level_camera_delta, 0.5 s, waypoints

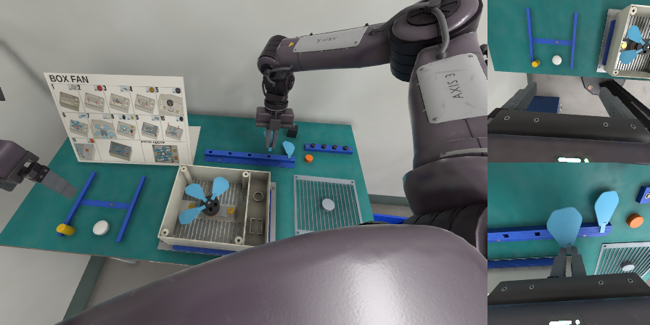R 91 557 424, -3 95 -32, 100 1 -7, 9. L -380 349 165, 0 100 1, 99 0 -11, 110. Base. Camera 648, 0 85 53, 100 0 0

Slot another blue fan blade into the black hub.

R463439449501414500491 L499500500 B500500500
